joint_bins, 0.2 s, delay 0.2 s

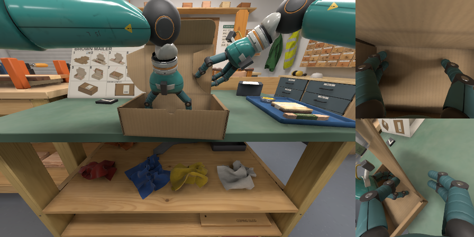R joints 67 51 -30 93 -97 60 -82, 622 -97 975, 41 68 -61, 62 -70 -36, 58, tips 0 -40 145, 12 35 147, -12 35 146. L joints 89 36 -66 95 -126 86 -20, 567 29 871, 41 0 -91, -9 -100 -4, 113, tips 0 66 145, 12 -65 147, -12 -65 147. Torso joints 440. Base. Head 0 24. Camera 195 0 1012, 91 0 -40, 0 -100 0

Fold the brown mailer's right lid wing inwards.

128 128 128 128 127 128 128 115 128 129 128 128 128 128 128 128 128 128 128 128 128 128 128 128 199 128 128 128 128 128 128 128 128 128 128 128 128 128 128 128
